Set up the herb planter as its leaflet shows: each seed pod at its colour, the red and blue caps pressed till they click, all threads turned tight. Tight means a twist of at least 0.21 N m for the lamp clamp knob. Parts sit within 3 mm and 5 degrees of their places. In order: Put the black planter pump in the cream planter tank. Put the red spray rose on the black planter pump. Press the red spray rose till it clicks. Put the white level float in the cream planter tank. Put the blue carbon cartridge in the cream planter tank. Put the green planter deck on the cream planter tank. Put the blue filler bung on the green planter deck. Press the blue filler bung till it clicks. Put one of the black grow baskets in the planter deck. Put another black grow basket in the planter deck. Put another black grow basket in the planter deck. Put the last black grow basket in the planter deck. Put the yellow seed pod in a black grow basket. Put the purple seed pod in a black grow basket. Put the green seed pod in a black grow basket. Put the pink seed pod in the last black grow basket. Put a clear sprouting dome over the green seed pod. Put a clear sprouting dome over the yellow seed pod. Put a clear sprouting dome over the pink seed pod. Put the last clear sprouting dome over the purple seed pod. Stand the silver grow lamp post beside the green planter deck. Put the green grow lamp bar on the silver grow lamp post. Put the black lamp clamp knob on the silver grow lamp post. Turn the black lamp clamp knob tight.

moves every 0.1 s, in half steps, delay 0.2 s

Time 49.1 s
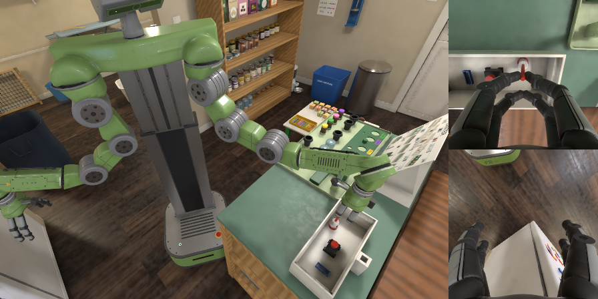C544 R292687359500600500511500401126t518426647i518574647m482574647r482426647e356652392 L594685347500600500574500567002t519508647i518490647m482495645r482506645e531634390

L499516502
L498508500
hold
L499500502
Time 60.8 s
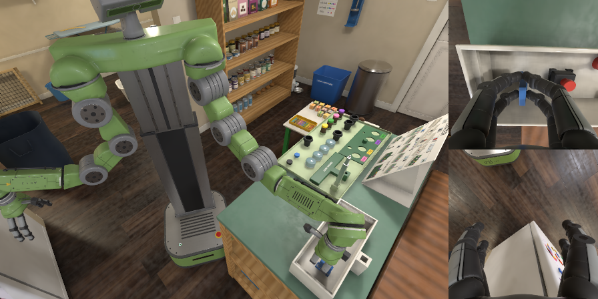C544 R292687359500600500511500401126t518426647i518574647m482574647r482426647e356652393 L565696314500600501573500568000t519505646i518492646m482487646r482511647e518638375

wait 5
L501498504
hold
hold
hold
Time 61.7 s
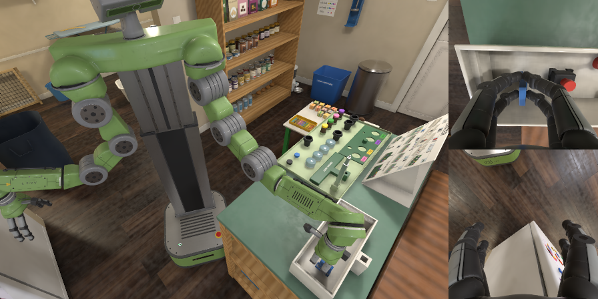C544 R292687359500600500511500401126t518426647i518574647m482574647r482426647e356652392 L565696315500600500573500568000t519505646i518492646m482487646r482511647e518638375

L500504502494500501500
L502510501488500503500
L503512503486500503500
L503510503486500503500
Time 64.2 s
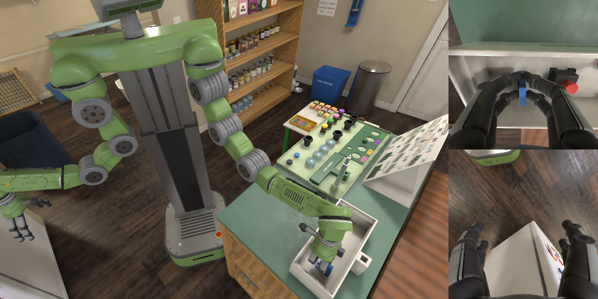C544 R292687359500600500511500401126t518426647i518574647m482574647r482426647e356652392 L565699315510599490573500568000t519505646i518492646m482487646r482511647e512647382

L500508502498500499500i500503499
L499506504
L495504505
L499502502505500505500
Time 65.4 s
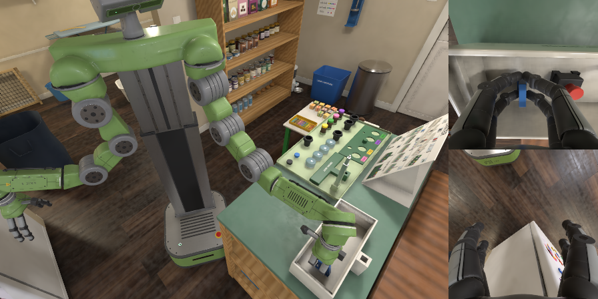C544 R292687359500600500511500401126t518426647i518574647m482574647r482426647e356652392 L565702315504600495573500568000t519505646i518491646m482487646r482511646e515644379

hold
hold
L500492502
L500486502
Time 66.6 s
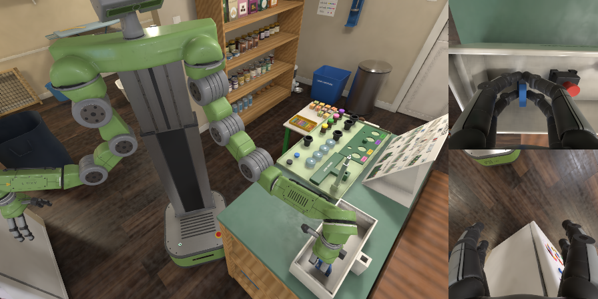C544 R292687359500600500511500401126t518426647i518574647m482574647r482426647e356652392 L566701314508599493573498568000t519505646i518492646m482487646r482511646e515644379

hold
L500500500
hold
hold
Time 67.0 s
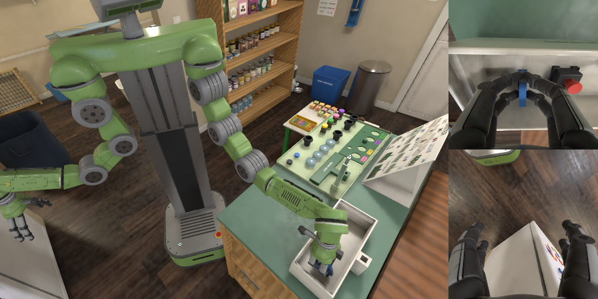C544 R292687359500600500511500401126t518426647i518574647m482574647r482426647e356652392 L566701314512599491573497568000t519505646i518492646m482487646r482511646e512647380

hold
hold
L502496501505500503500
L502496500510500508500i500503499
L504494499511500510500
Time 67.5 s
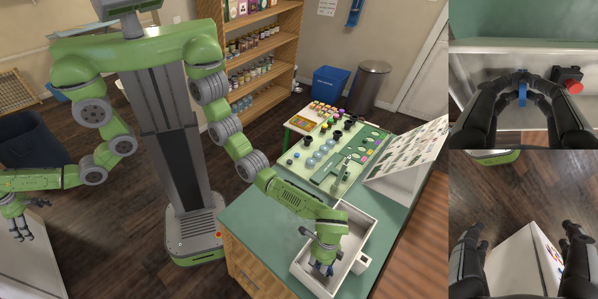C544 R292687359500600500511500401126t518426647i518574647m482574647r482426647e356652392 L566701314511599493573497568000t519505646i518492646m482487646r482511646e513646380

L504496499511500510500
L502500501508500506500
L500504502
L500504500
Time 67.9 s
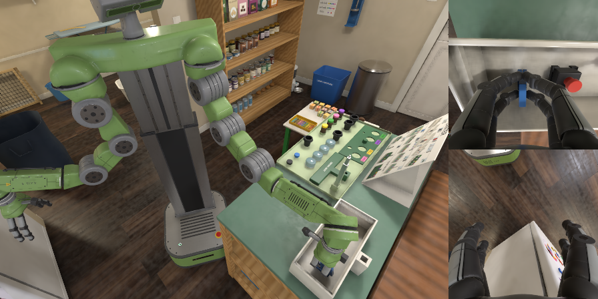C544 R292687359500600500511500401126t518426647i518574647m482574647r482426647e356652392 L567701313505600500573497568000t519505646i518492646m482487646r482511646e517639375

L501500498498500499500
L500504500493500496500
L497508505490500492500
L496510507489500490500
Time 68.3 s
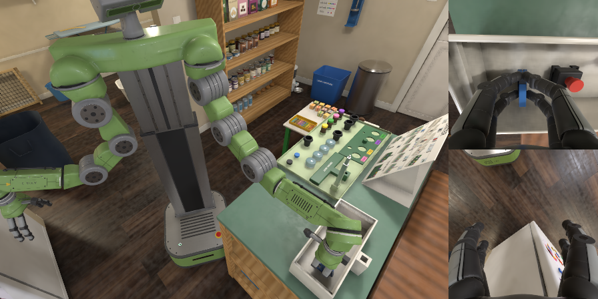C544 R292687359500600500511500401126t518426647i518574647m482574647r482426647e356652393 L567702313506600498573497568000t519505646i518492646m482487646r482511646e516640375

L496512507489500490500
L497510505492500494500
L499512504
hold
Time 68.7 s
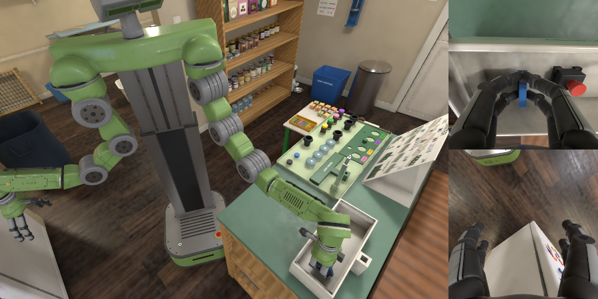C544 R292687359500600500511500401126t518426647i518574647m482574647r482426647e356652392 L566703313513599491573497568000t519505646i518492646m482487646r482511646e512647380

hold
L499504502
hold
L499502502
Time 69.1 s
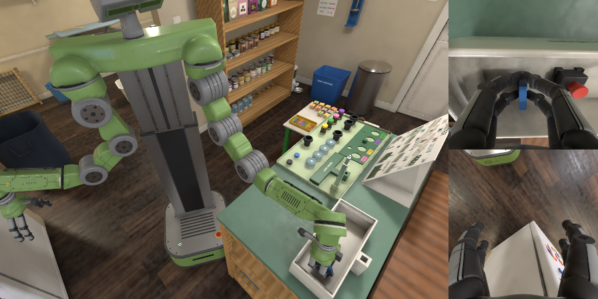C544 R292687359500600500511500401126t518426647i518574647m482574647r482426647e356652392 L566704313513599491573497568000t519505646i518492646m482487646r482511646e512647381

L499494502
L499486502
L500486502
hold
hold
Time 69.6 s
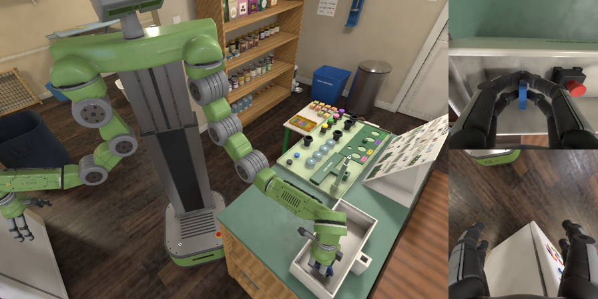C544 R292687359500600500511500401126t518426647i518574647m482574647r482426647e356652392 L566702313512599491573497568000t519505646i518492646m482487646r482511646e512647381

hold
hold
L500498502505500505500
L502496501510500508500
L502496501511500510500
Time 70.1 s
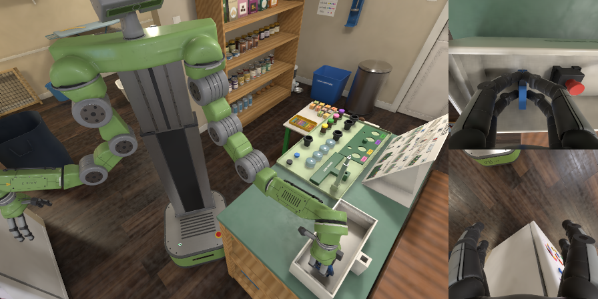C544 R292687359500600500511500401126t518426647i518574647m482574647r482426647e356652392 L566702314512599492573497568000t519505646i518492646m482487646r482511646e513646380

L501498504511500510500
L501500504508500506500
L500504502
L500506500
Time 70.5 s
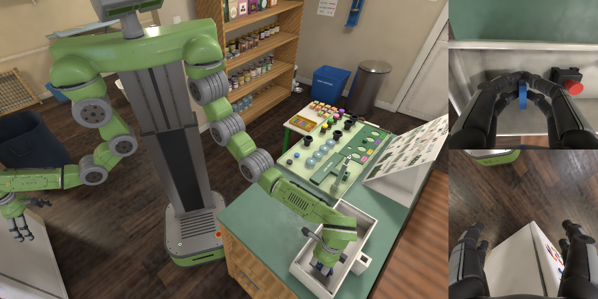C544 R292687359500600500511500401126t518426647i518574647m482574647r482426647e356652392 L566702314505600500573497568000t519505646i518492646m482487646r482511646e517640375

L504502499
L502502500493500496500
L499506504488500491500
L496508507487500489500
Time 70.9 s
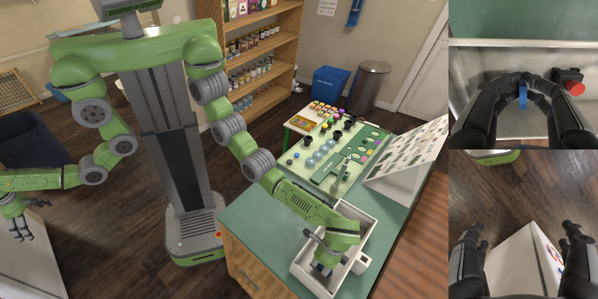C544 R292687359500600500511500401126t518426647i518574647m482574647r482426647e356652393 L567703313505600500573497568000t519505646i518492646m482487646r482511646e516641376

L496510507489500490500
L497512505
L499512504
L499510504500500500500i500504499
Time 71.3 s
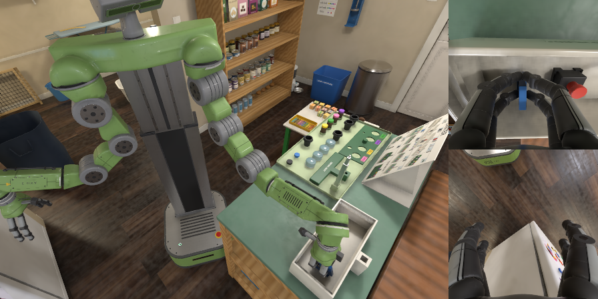C544 R292687359500600500511500401126t518426647i518574647m482574647r482426647e356652392 L566704314512599491573497568000t519505646i518492646m482487646r482511646e512647381

hold
hold
L501492504
L501482504
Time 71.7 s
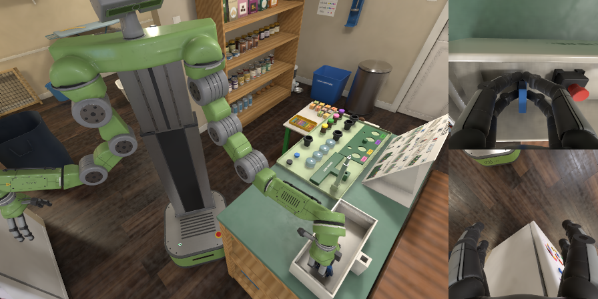C544 R292687359500600500511500401126t518426647i518574647m482574647r482426647e356652392 L566705314513599490573497568000t519505646i518492646m482487646r482511646e512648381

L500484502
hold
hold
hold
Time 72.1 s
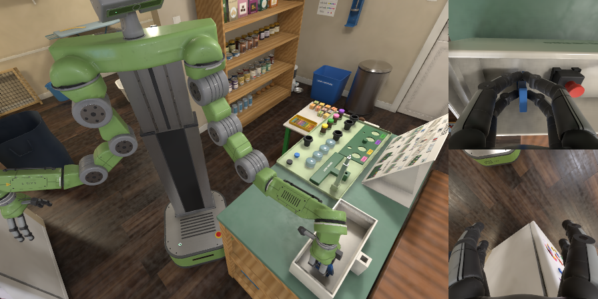C544 R292687359500600500511500401126t518426647i518574647m482574647r482426647e356652392 L566703314512599491573497568000t519505646i518492646m482487646r482511646e512647381

hold
hold
L501498498507500503500
L503500495514500507500
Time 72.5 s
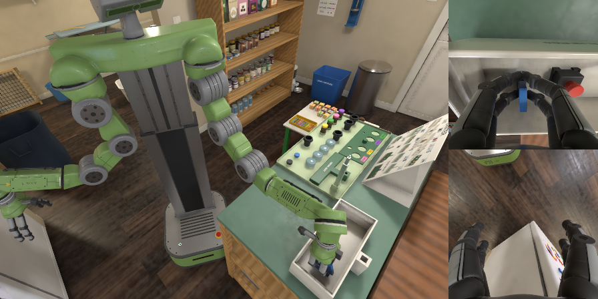C544 R292687359500600500511500401126t518426647i518574647m482574647r482426647e356652392 L566702314512599491573497568000t519505646i518492646m482487646r482511646e512647381

L504500493516500508500
L503500495514500509500
L501498498510500506500
hold
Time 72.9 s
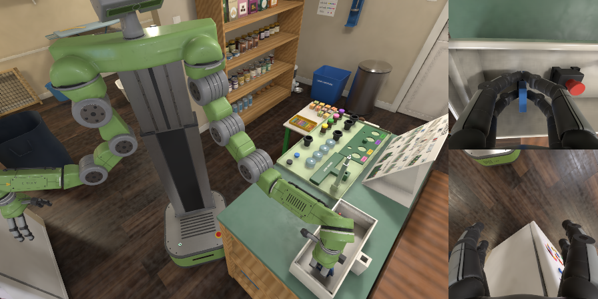C544 R292687359500600500511500401126t518426647i518574647m482574647r482426647e356652392 L567703313507600501573494568000t519505646i518492646m482487646r482511646e517639374

hold
Li500503498
hold
hold
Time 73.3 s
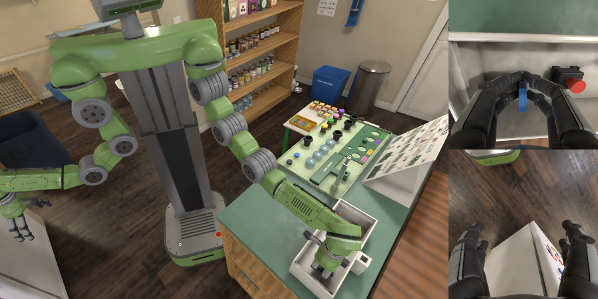C544 R292687359500600500511500401126t518426647i518574647m482574647r482426647e356652393 L567703313506600504573493568000t519505646i518492646m482487646r482511646e517638373

L499498502495500495500
L499496504489500490500
L497498505487500489500
L497498505488500491500
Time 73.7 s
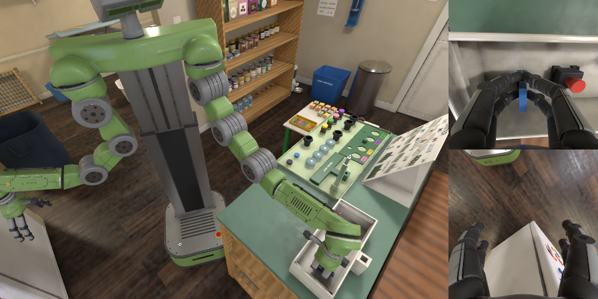C544 R292687359500600500511500401126t518426647i518574647m482574647r482426647e356652392 L567703313508600501573493568000t519505646i518491646m482487646r482511646e515641375

L497502503492500494500
L500506502
L499508502
L497504505502500501500
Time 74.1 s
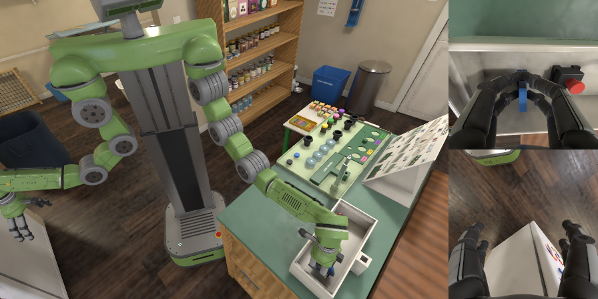C544 R292687359500600500511500401126t518426647i518574647m482574647r482426647e356652392 L566703313514599494573494568000t519505646i518491646m482487646r482511646e512646379

L499502502505500505500
L502502500511500510500
L504504499511500512500
L504506499511500510500i500504499
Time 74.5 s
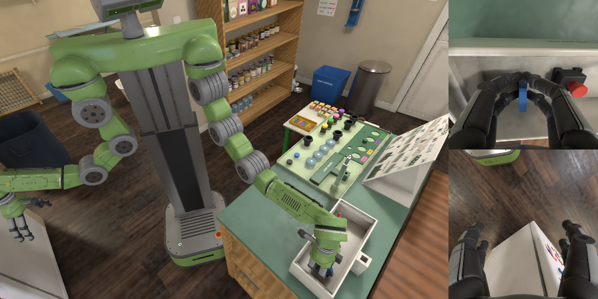C544 R292687359500600500511500401126t518426647i518574647m482574647r482426647e356652392 L566704313512599497573494568000t519505646i518491646m482487646r482511646e514643376

L502508500
L502508500
hold
hold
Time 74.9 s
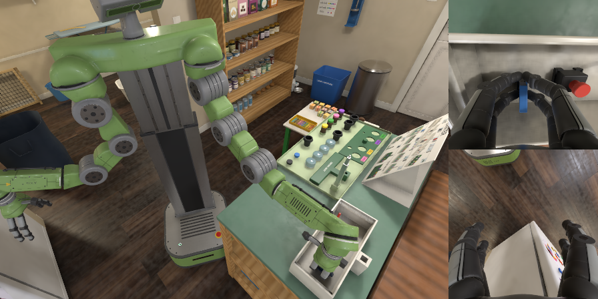C544 R292687359500600500511500401126t518426647i518574647m482574647r482426647e356652392 L567705313506600503573493568000t519505646i518492646m482487646r482511646e517639373

Li500503499
hold
hold
L499494502
L499484502
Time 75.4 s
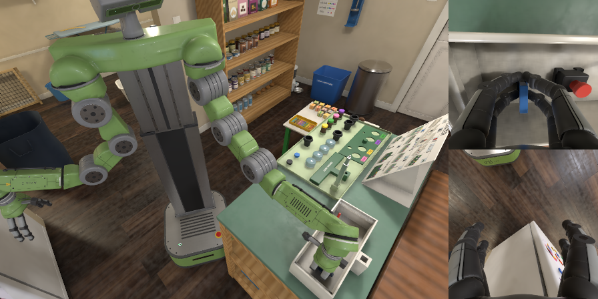C544 R292687359500600500511500401126t518426647i518574647m482574647r482426647e356652392 L567705313506600503573493568000t519505646i518492646m482487646r482511646e517638373

L500484502
hold
hold
hold
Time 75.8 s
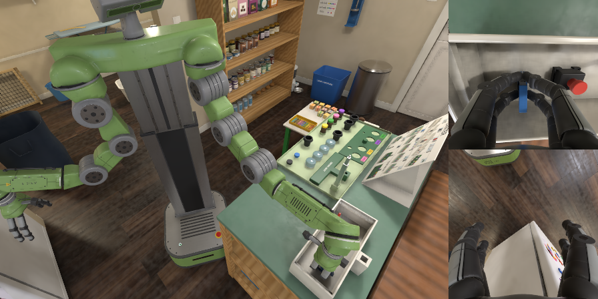C544 R292687359500600500511500401126t518426647i518574647m482574647r482426647e356652392 L567703313506600503573493568000t519505646i518492646m482487646r482511646e517639373

hold
hold
L502500500506500507500
L506500499509500512500
L508498498510500514500
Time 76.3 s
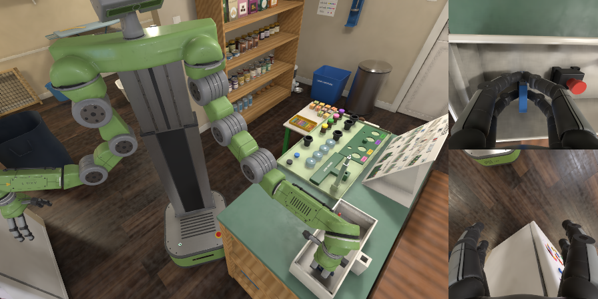C544 R292687359500600500511500401126t518426647i518574647m482574647r482426647e356652392 L567703313504600505574494567000t519505646i518492646m482487646r482511646e518636372

L504496501509500512500
L500494502506500507500
hold
hold
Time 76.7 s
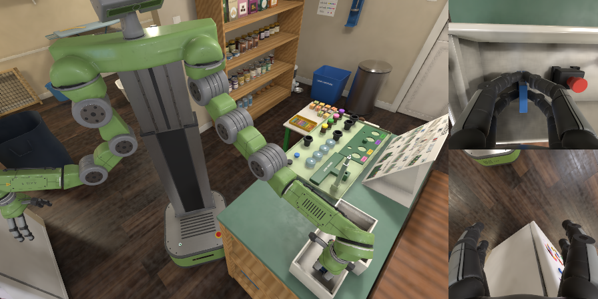C544 R292687359500600500511500401126t518426647i518574647m482574647r482426647e356652392 L568703312496599511574496567000t519505646i518492646m482487646r482511646e524624365

hold
hold
hold
hold
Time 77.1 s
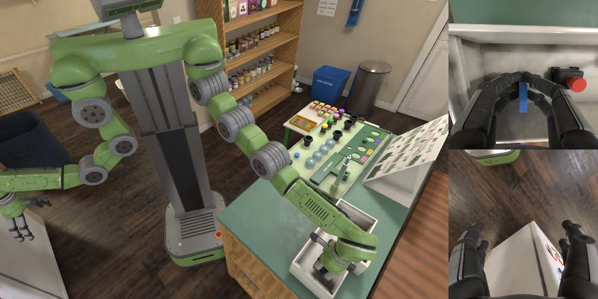C544 R292687359500600500511500401126t518426647i518574647m482574647r482426647e356652393 L567703313496599511574496567000t519505646i518492646m482487646r482511646e524624365

L499502504
L499506504
L499512504
L500512502
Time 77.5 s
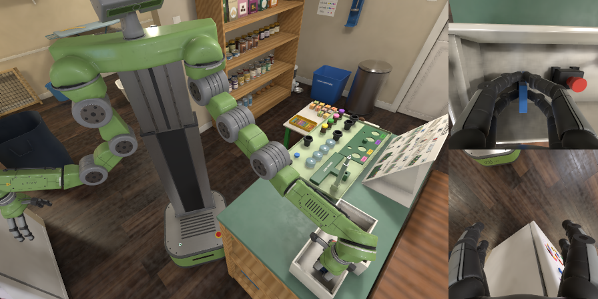C544 R292687359500600500511500401126t518426647i518574647m482574647r482426647e356652393 L567704313496599511574496567000t519505646i518492646m482487646r482511646e524624365

L500512502
L499512504
hold
hold
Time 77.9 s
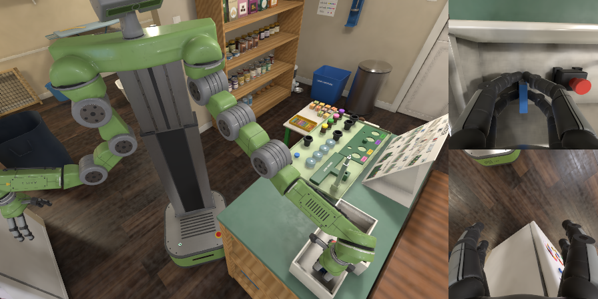C544 R292687359501600500511500401126t518426647i518574647m482574647r482426647e356652392 L567705312496599511574496567000t519505646i518492646m482488645r482512646e525622364

hold
hold
L501504504
L499498502500500500500
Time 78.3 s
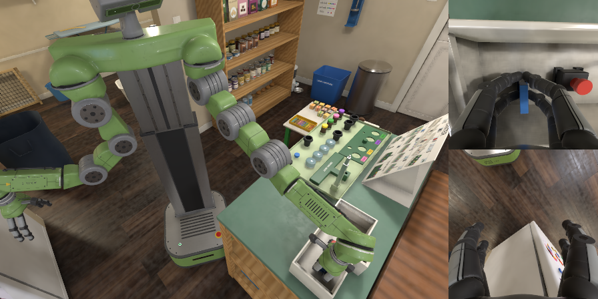C544 R292687359500600500511500401126t518426647i518574647m482574647r482426647e355652392 L567705312496599510574496567000t519505646i518492646m482488645r482512647e525622364

L496496507
L490498511502500501500
L489496513505500505500
L491496512508500506500
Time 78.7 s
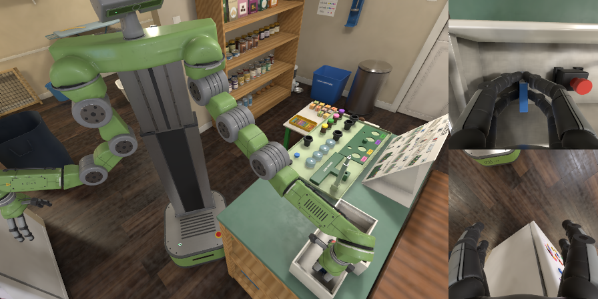C544 R292687359500600500511500401126t518426647i518574647m482574647r482426647e356652392 L567705313496599511574496567000t519505646i518492646m482487646r482512647e523627366

L494496508506500507500
L495496505503500505500
hold
Le501488498
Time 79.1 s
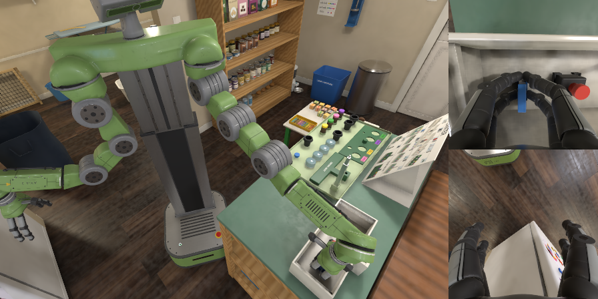C544 R292687359500600500511500401126t518426647i518574647m482574647r482426647e356652392 L565705314492599515574496567000t519505646i518492646m482487646r482512647e526619363

hold
hold
hold
hold
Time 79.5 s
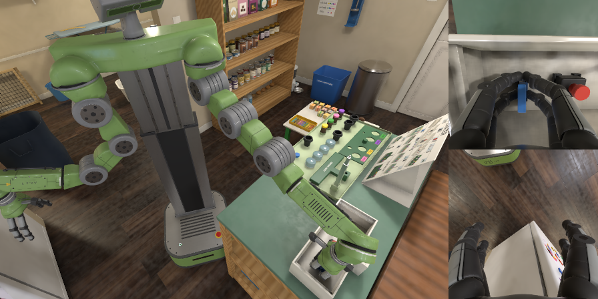C544 R292687359500600500511500401126t518426647i518574647m482574647r482426647e356652393 L565705314491598515574496567000t519505646i518492646m482487646r482512647e526617363

hold
L497498505e493522506
L496496507e489540513
L496498507
hold
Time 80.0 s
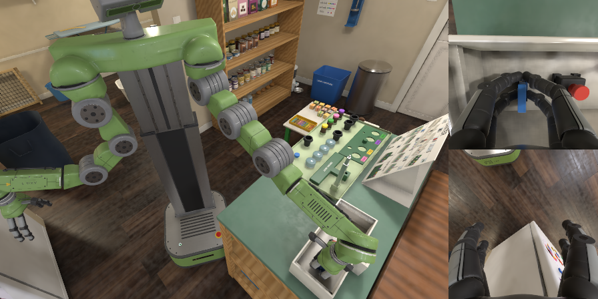C544 R292687359500600500511500401126t518426647i518574647m482574647r482426647e356652393 L565704315491598515574496567000t519505646i518492646m482487646r482512647e525622364

hold
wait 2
Lt500500499i500502499m500504499r500495498
Lt500505500i500497500m500501500r500499499
Lt500511500i500492500m500498500r500503499
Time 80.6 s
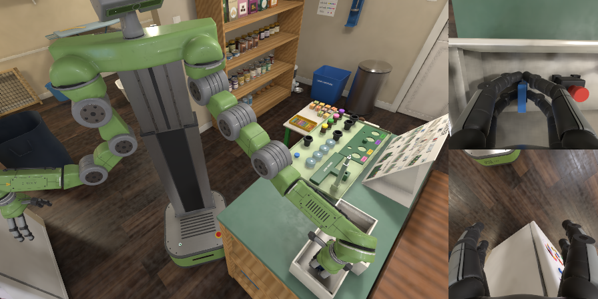C544 R292687359500600500511500401126t518426647i518574647m482574647r482426647e356652393 L565705315491598515574496567000t519506646i518492646m482487646r482512647e525623365

Lt500511501i500491501m500497500r500504500
Lr500504500
hold
Li500499500
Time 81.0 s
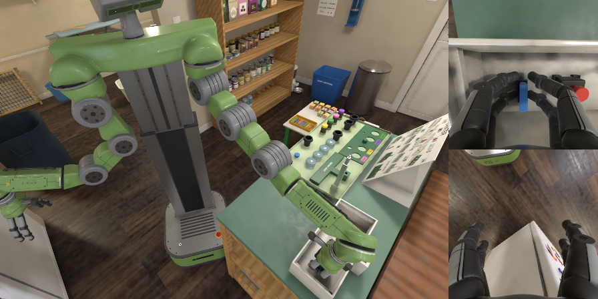C544 R292687359500600500511500401126t518426647i518574647m482574647r482426647e356652393 L565705315491598515574496567017t519517647i518483647m482484646r482516646e525623365

Lt499500500
Lt500499500i500501500
hold
Lt500499500
L499496502497500497500
L497494505491500490500
L494492510484500485500
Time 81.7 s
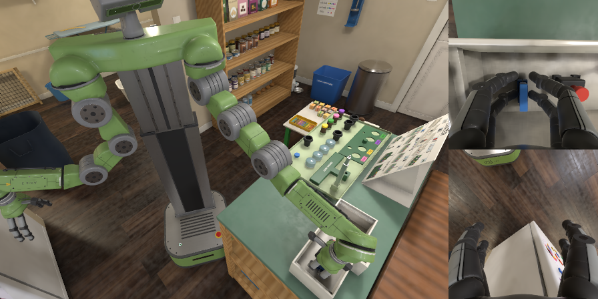C544 R292687359500600500511500401126t518426647i518574647m482574647r482426647e356652393 L565704315492599514574496567016t518516647i518484647m482484646r482516646e524625366

L490490511479500482500
L492488510479500480500
L494488508481500482500
L495492505484500485500
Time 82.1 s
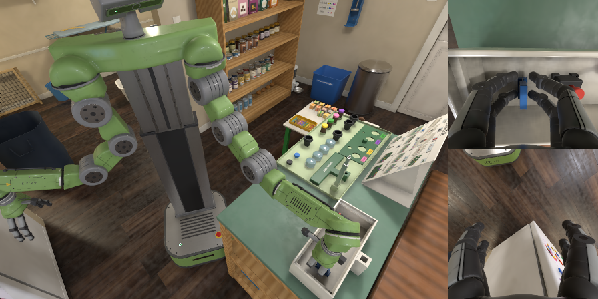C544 R292687359500600500511500401126t518426647i518574647m482574647r482426647e356652393 L564702316507600499574496567016t518516647i518484647m482484646r482516646e515644377

L497496505489500490500
L499496504495500495500
hold
hold
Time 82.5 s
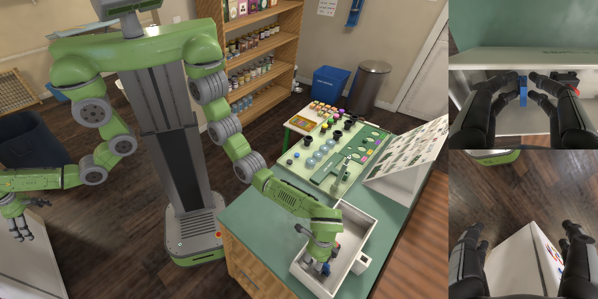C544 R292687359500600500511500401126t518426647i518574647m482574647r482426647e356652392 L563701316513599492574496568016t518516647i518484647m482484646r482516646e510650382

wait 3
Lt500495500i500505500m500504500r500496500
hold
Lt500495500i500505500m500504500r500496500
Lt500495500i500505500m500505500r500496500
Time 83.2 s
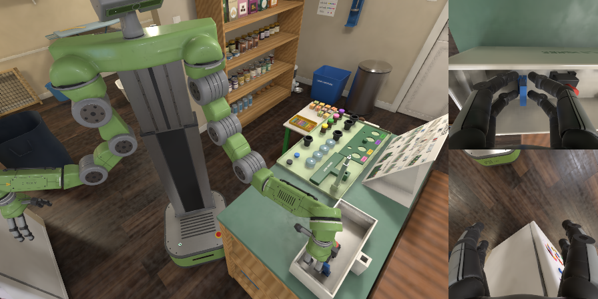C544 R292687359500600500511500401126t518426647i518574647m482574647r482426647e356652392 L564701316513599492574495568009t518512647i518487647m482486646r482514646e510650382

Lt500495500i500505500m500501500r500498500
Lt500495500i500505500m500499500r500501500
Lt500499499i500502499m500503499r500498499
Lt500496497i500507496m500510496r500491496
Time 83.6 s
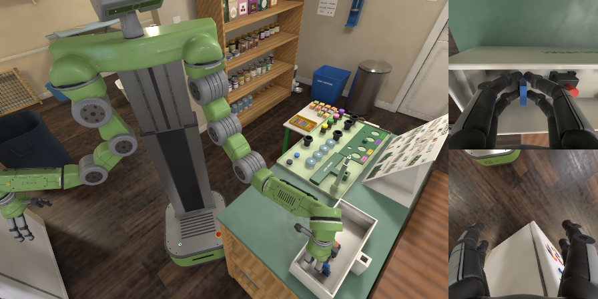C544 R292687359500600500511500401126t518426647i518574647m482574647r482426647e356652392 L564701316513599492574495568000t518507647i518493647m482487647r482513647e510650382

Lt500490494i500516491m500519492r500482492
Lt500484491i500523486m500526486r500474487
Lt500490495i500515493m500518492r500482492
Lt500498500i500504499m500507498r500493498
Lt500501500i500501500m500505499r500495499
Li500501499m500505498
Lt500499499
hold
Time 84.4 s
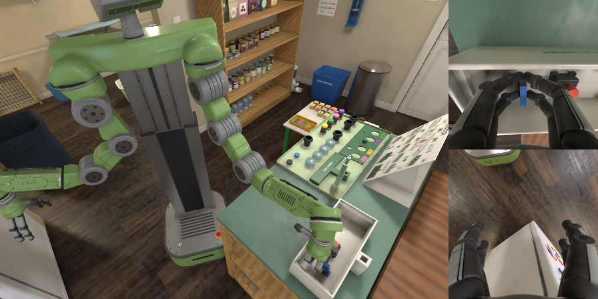C544 R292687359500600500511500401126t518426647i518574647m482574647r482426647e356652392 L564701316513599492574495568000t518507646i518493645m482488647r482512647e510650382

L500496502502500501500m500506498
L502496500508500506500
L503496495513500513500t500498499i500502499
L507498494516500517500
L507500494516500515500t500497500i500503500
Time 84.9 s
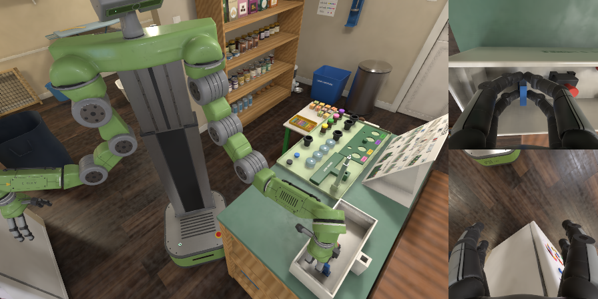C544 R292687359500600500511500401126t518426647i518574647m482574647r482426647e356652392 L564701316508600498574495567000t518507646i518493645m482488647r482512647e513646379

L507502496513500513500
L503502497511500510500i500503499
L502502500506500507500t500498499
hold
